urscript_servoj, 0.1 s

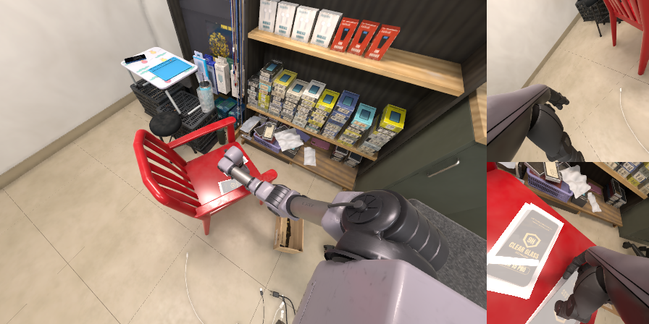R joints 23 11 58 4 -90 112, 482 -381 336, 13 46 -88, -46 -76 -46, 24, tips 15 19 124, 23 72 125, 5 44 74, -11 40 66, -27 38 60. L joints -20 12 139 0 -89 1, 320 330 527, -12 19 -97, -99 4 13, 96, tips 15 12 123, 26 -105 124, 5 -106 125, -16 -106 122, -40 -102 103. Torso joints 109. Base. Head -54 59. Camera 200 -56 1208, 30 -42 -85, -81 -58 0
servoj([0.3941, 0.1848, 1.0040, 0.0649, -1.5669, 1.9580]) # right
rq_move(191) # right
set_thumb([0.015, 0.019, 0.124]) # right
set_index([0.023, 0.072, 0.125]) # right
set_middle([0.005, 0.044, 0.074]) # right
set_ring([-0.011, 0.040, 0.066]) # right
set_little([-0.027, 0.038, 0.060]) # right
servoj([-0.3544, 0.2104, 2.4225, 0.0081, -1.5512, 0.0115]) # left
rq_move(0) # left
set_thumb([0.015, 0.012, 0.123]) # left
set_index([0.026, -0.105, 0.124]) # left
set_middle([0.005, -0.106, 0.125]) # left
set_ring([-0.016, -0.106, 0.122]) # left
set_little([-0.040, -0.102, 0.103]) # left
set_torso([0.109])
set_base([0.000, 0.000, 0.0000])
set_head([-0.9486, 1.0212])

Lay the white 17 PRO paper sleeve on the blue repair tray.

servoj([0.3765, 0.2154, 1.0210, 0.0928, -1.5584, 1.8659]) # right
rq_move(184) # right
set_index([0.023, 0.077, 0.126]) # right
set_little([-0.027, 0.038, 0.059]) # right
servoj([-0.3553, 0.2093, 2.4235, 0.0070, -1.5515, 0.0106]) # left
